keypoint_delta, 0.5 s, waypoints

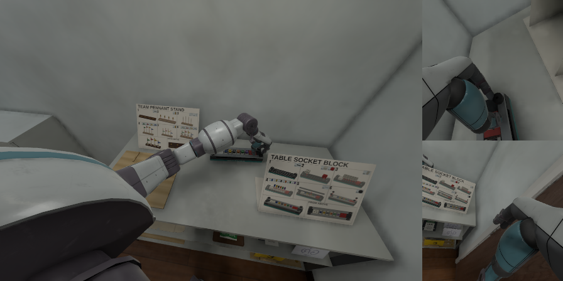R 465 142 -285, 0 100 0, 56 0 83, 119, tips 21 -14 152, 30 130 154, 6 130 154. L 289 655 568, -3 100 0, -99 -3 -16, 17, tips 22 -32 153, 22 -85 155, 8 -54 93. Base. Head 34 44. Camera 730, 0 70 72, 100 0 0

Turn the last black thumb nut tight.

R498499500500501499500500499t500500500i500500500m500500500 L512500472504499502496499500t500500500i501502500m500500500 B500500500
